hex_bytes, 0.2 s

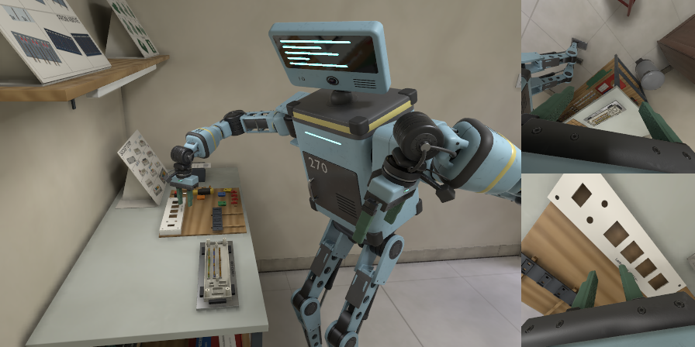R -307 639 1343, 0 100 0, -92 0 39, 37. L 242 352 639, -17 97 19, -74 0 -67, 110. Base. Camera 715, 1 35 94, 100 -2 0

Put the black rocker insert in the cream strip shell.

66B99080C80C80A652AA5800800800800800800000800800800
